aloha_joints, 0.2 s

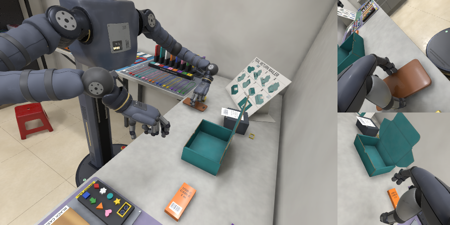R joints 34 73 -38 124 74 -50 4, 472 -245 1041, 10 9 -99, 76 64 14, 78, tips 15 0 124, 24 94 126, 6 93 125, -9 40 66, -21 39 60. L joints 15 58 -26 93 98 -77 -82, 417 322 877, -1 -5 -100, 3 100 -5, 62, tips 15 -5 125, 24 -80 125, 7 -83 125, -10 -41 57, -21 -41 52. Torso joints 776. Base. Camera 709 -591 1414, -38 74 -56, 85 52 12
[0.267, 1.017, -0.450, 1.621, 1.718, -1.346, -1.435, 0.64, 0.015, -0.005, 0.125, 0.024, -0.080, 0.125, 0.007, -0.083, 0.125, -0.010, -0.041, 0.057, -0.021, -0.041, 0.052, 0.589, 1.282, -0.664, 2.163, 1.294, -0.874, 0.069, 0.81, 0.015, 0.000, 0.124, 0.024, 0.094, 0.126, 0.006, 0.093, 0.125, -0.009, 0.040, 0.066, -0.021, 0.039, 0.060, 0.776, 0.000, 0.000, 0.000]

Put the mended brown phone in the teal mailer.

[0.285, 1.060, -0.418, 1.680, 1.759, -1.379, -1.380, 0.49, 0.016, -0.023, 0.124, 0.023, -0.073, 0.124, 0.006, -0.073, 0.123, -0.011, -0.042, 0.056, -0.021, -0.041, 0.052, 0.588, 1.283, -0.664, 2.163, 1.294, -0.873, 0.069, 0.82, 0.015, 0.000, 0.124, 0.024, 0.094, 0.126, 0.006, 0.094, 0.125, -0.010, 0.040, 0.066, -0.021, 0.039, 0.060, 0.777, 0.000, 0.000, 0.000]
